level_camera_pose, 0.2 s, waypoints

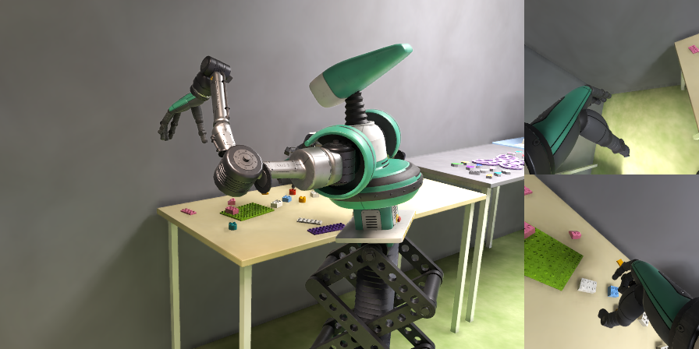R 114 578 2117, -2 100 1, -65 -2 76, 44, tips 15 6 120, 15 87 121, 6 43 74, -10 41 66, -21 39 60. L -211 264 1448, 0 100 0, 91 0 -40, 96, tips 15 12 123, 21 -106 124, 4 -106 125, -13 -107 122, -28 -104 102. Base. Camera 1428, 0 25 97, 100 -2 0
R529645779498600501435498576044t500500500i500500500m500500500r500500500l500500500 L447566612500600500591500460096t500500500i500500500m500500500r500500500l500500500 B500500500

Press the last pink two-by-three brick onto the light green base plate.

R543643784499600502431498572043t500501500 B500499500
